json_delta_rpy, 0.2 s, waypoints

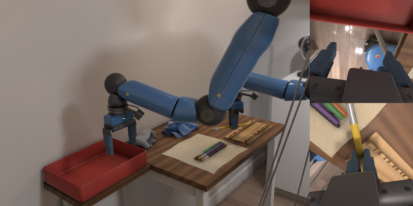R 402 -137 73, 0 0 -100, 83 -55 0, 11. L 505 409 156, 0 0 -100, 0 -100 0, 94. Base. Camera -393 1121 702, 67 -66 -33, -71 -70 -5

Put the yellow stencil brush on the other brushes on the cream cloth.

{"right": {"position": {"x": 6.1, "y": 96.3, "z": -14.1}, "rotation": {"roll": 0.5, "pitch": 0.3, "yaw": 23.0}, "grip": 0.09}, "left": {"position": {"x": 0.0, "y": 0.3, "z": 0.0}}, "base": {"forward": 0.1, "left": 0.1, "turn_left": 0.0}}
